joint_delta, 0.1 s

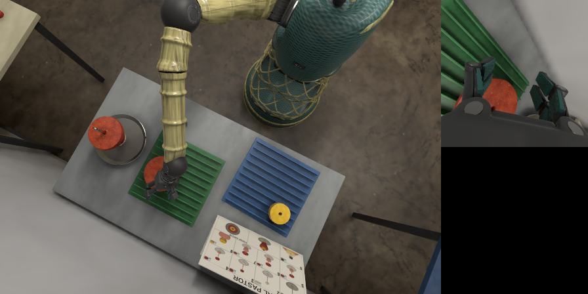R joints 131 19 27 85 97 35 23, 996 -232 129, 62 -13 -77, 44 -76 48, 80. Torso joints 467. Base. Camera 815 -28 1229, -11 -8 -99, -51 86 -1

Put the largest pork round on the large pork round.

R535414427559319494713500 B500500500
